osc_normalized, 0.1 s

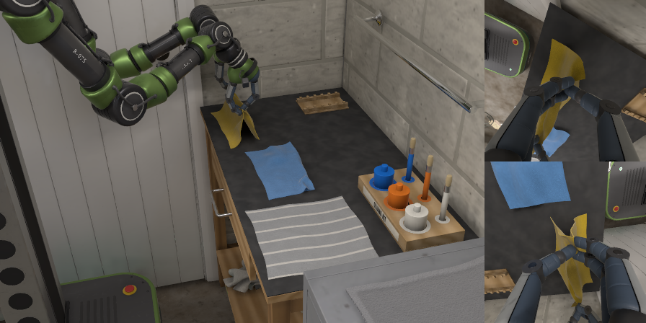R 582 94 909, 1 0 -100, -100 5 -1, 0, tips 0 7 140, 12 19 144, -12 17 145. L 568 259 910, -1 0 -100, 94 34 -1, 0, tips 0 7 141, 12 5 144, -12 -2 141. Base. Camera 279 -1358 1649, 16 83 -53, 97 -22 -5

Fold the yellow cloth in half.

[-0.050, -0.020, 0.028, 0.000, 0.000, 0.000, 1.00, 0.000, 0.000, 0.000, 0.000, 0.000, 0.000, 0.000, 0.000, 0.000, -0.055, -0.019, 0.025, 0.000, 0.000, 0.000, 1.00, 0.000, 0.000, 0.000, 0.000, 0.000, 0.000, 0.000, 0.000, 0.000, 0.000, 0.000, 0.000]
